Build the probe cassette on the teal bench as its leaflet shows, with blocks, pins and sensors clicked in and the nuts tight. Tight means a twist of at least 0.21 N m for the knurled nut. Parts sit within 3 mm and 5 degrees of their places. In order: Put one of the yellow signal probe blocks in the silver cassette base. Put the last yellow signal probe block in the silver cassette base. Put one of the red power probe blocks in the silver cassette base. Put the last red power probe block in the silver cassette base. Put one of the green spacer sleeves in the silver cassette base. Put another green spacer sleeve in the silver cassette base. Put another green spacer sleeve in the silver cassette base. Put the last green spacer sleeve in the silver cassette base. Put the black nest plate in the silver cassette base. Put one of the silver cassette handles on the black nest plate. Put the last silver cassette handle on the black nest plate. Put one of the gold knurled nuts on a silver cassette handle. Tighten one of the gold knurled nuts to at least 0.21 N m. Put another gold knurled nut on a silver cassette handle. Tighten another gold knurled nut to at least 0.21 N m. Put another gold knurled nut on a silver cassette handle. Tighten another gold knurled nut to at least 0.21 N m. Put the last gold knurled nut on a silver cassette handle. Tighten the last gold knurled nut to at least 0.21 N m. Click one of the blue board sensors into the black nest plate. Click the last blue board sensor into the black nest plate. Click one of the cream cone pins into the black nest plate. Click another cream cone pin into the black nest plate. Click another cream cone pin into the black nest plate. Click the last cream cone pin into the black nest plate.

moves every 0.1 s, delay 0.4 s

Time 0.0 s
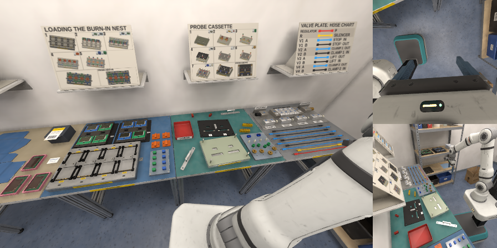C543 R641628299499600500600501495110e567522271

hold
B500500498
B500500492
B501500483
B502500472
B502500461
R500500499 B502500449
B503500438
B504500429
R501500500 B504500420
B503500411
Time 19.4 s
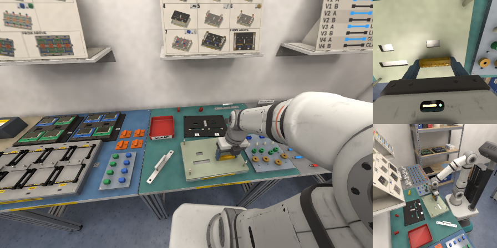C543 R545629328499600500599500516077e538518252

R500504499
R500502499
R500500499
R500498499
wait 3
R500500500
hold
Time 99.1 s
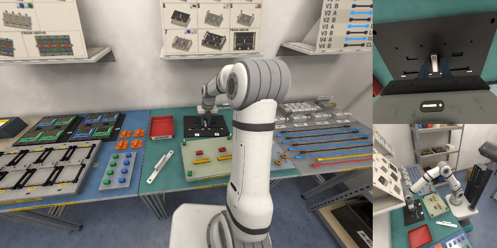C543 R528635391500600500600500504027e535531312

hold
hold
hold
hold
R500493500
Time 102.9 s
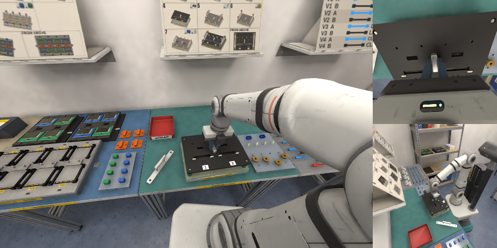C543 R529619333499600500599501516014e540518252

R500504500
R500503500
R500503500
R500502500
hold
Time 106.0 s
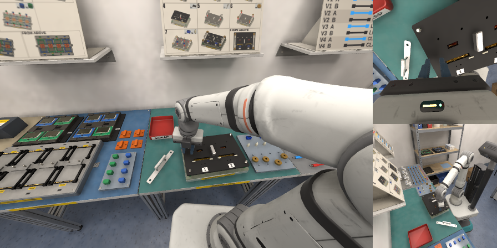C543 R498619327500600500598499482024e541517258

R472508495499506501500
R482507497
R490505499
R496503499
hold
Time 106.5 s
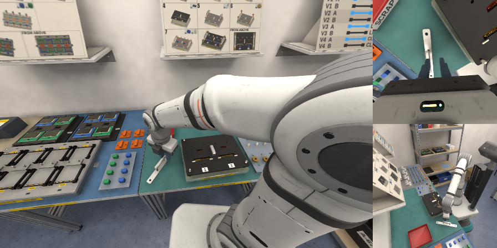C543 R477623323501600500590499456024e532518268

hold
R500500501
R500501501
R500507501
R501513500
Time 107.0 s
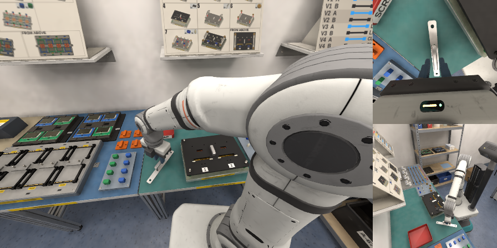C543 R470626322500600499588500453024e529518270

R501518500
R501519500
R500516500
R500511500
R500505500
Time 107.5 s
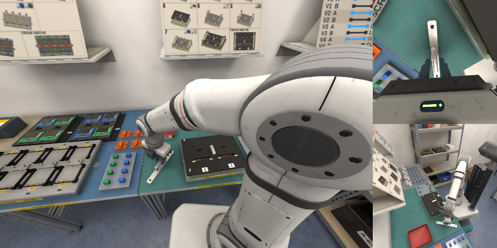C543 R470629322500600499588500453024e527518272

hold
hold
R500500500500501500476
hold
hold
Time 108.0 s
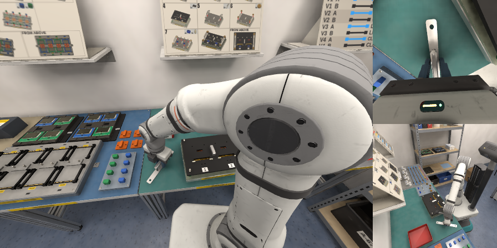C543 R470636322500600499588500453024e524519275

hold
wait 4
R500494500
R500486500500499500500
R503476500500496500500
R505470501500492500500
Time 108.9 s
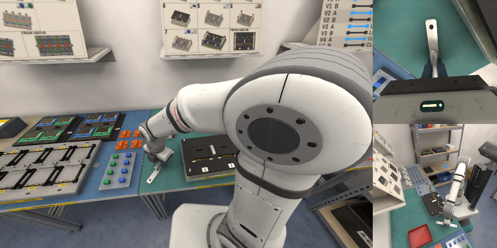C543 R470636322500600499588500452013e524519275

R510469502500488500500
R514471503500484500500
R520474504500482500500
R525479504500481500500
R529485505500481499500
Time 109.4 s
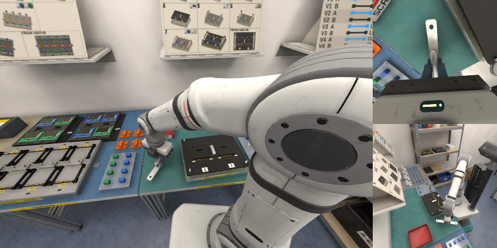C543 R472625323500600499591500459013e529518271

R531490506500481499500
R532493506500481499500
R531495506501483500500
R529498505501487500500
R524501504500491499500
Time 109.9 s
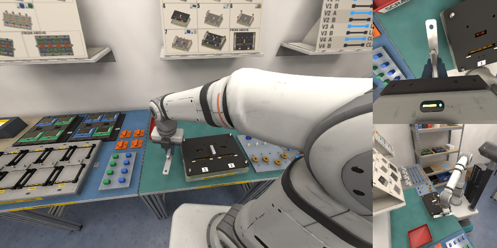C543 R484614325500600499600500492013e538517262

R516504503
R508506502
hold
hold
hold
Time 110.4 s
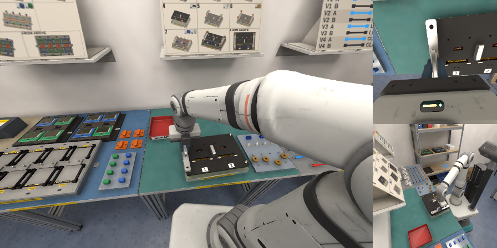C543 R498613328500600499599500516013e542517256

R500500500
R500502500501500501500
R500504500
R500504500
R500504500
R500504500
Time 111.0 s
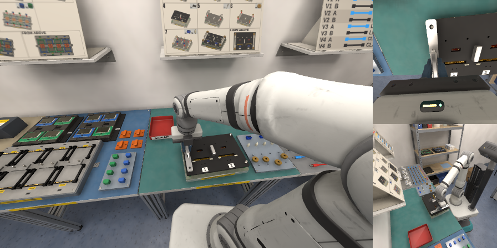C543 R500615328500600499599500516013e542517256

R500505500
R500506500
R500505500
R500505500
R500505500
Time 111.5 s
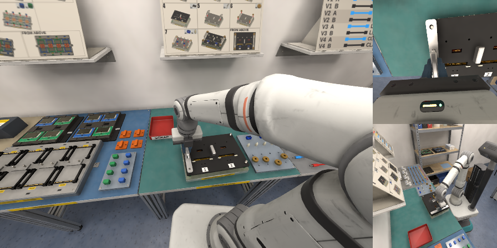C543 R500617328500600500599500517013e542517257

R500505500
R500506500
hold
R500500500
hold
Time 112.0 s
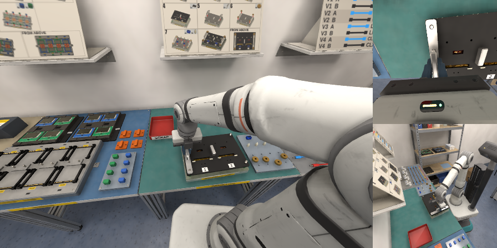C543 R500620328500600499599500517013e541517258

hold
hold
hold
hold
hold
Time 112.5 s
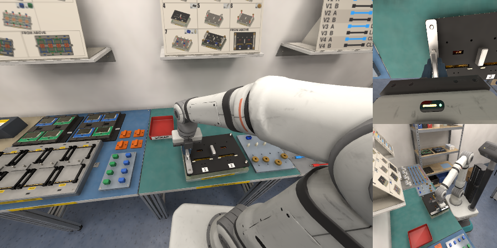C543 R500620328500600500599500516013e541517258

R501501500
hold
R501501501
R500500501
R499499501
hold
R498499500
hold
R499500499
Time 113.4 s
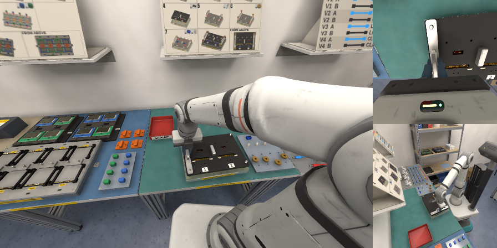C543 R500620328500600500599500516013e541517258

R500500499
hold
hold
R500500500
R500501500
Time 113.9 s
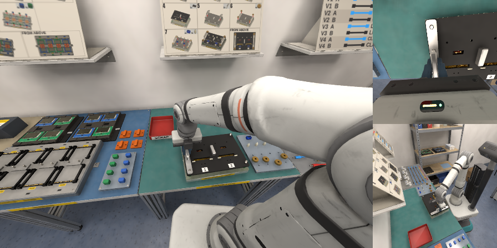C543 R500620328500600500599500517013e541517258

R500503501
R500503500
R500502500
hold
hold
R500500500500500500510
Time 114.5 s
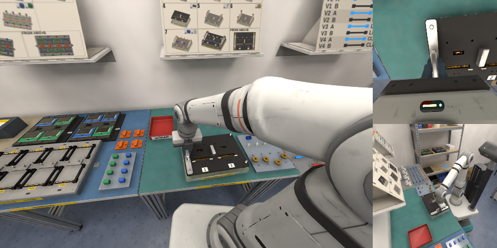C543 R500621328500600500599500516013e541517258

R500500500500500500506
hold
hold
hold
hold
hold
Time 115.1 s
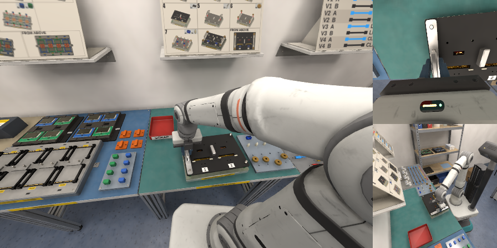C543 R500621328500600500599500516019e540517259

hold
R500493500
R500484500
R500476500
R500473501
R503478503
R506486508
R513495519500498500500
R519501529500495500505
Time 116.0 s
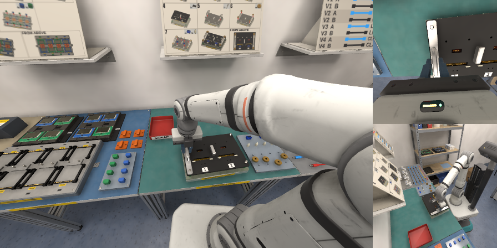C543 R500617328500600500599500516019e542517256

R526505539500490500500
R530506544500485499500
R532507547500481499500
R532507547501478499500
R532507547501477500500
